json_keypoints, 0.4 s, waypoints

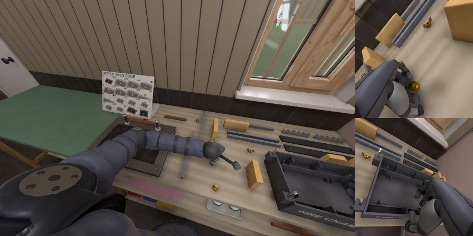R 440 -361 182, 0 0 -100, 99 -16 0, 18, tips 17 24 106, 17 70 107, 7 44 74, -10 40 66, -21 39 60. L 513 9 -4, 0 0 -100, -98 20 0, 23, tips 16 -20 107, 17 -73 107, 6 -43 74, -10 -40 66, -21 -39 59. Base. Head 28 42. Camera 124 39 596, 66 35 -67, 47 -88 0
{"right": {"points": [440.2, -361.4, 302.2, 421.2, -358.2, 182.2, 458.6, -364.2, 182.1], "thumb": [16.5, 23.7, 106.4], "index": [17.3, 69.6, 107.2], "middle": [6.6, 43.6, 74.3], "ring": [-9.8, 40.3, 66.1], "little": [-21.0, 38.9, 59.9]}, "left": {"points": [513.5, 8.5, 116.0, 492.1, 12.9, -4.0, 534.7, 4.4, -4.0], "thumb": [16.2, -19.9, 106.5], "index": [16.5, -73.2, 107.3], "middle": [6.4, -43.4, 74.1], "ring": [-9.7, -40.5, 65.7], "little": [-20.7, -39.3, 59.5]}, "base": [0.0, 0.0, 0.000], "head": [0.488, 0.735]}

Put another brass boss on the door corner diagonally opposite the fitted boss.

{"right": {"points": [440.2, -361.5, 302.1, 421.4, -358.3, 182.2, 458.5, -364.2, 182.1], "thumb": [16.2, 23.9, 106.5], "index": [17.1, 69.3, 106.9], "middle": [6.6, 43.3, 73.9], "ring": [-9.7, 40.3, 65.8], "little": [-21.1, 39.3, 59.6]}, "left": {"points": [513.0, 8.1, 114.8, 495.1, 11.6, -5.1, 530.6, 4.5, -5.2], "thumb": [17.2, -24.9, 106.5], "index": [17.5, -68.3, 108.2], "middle": [6.4, -43.3, 74.0], "ring": [-9.8, -39.8, 64.9], "little": [-21.1, -38.9, 59.3]}, "head": [0.486, 0.735]}
